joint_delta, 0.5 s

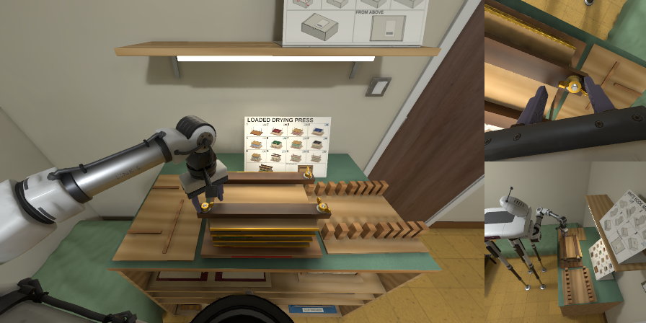R joints -86 107 72 130 -115 -92 -83, 564 96 212, 0 0 -100, -58 81 0, 60. Torso joints 670. Base. Head 0 39. Camera 255 0 613, 78 0 -63, 0 -100 0

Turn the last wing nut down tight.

R477505500503498500505501 B500500500
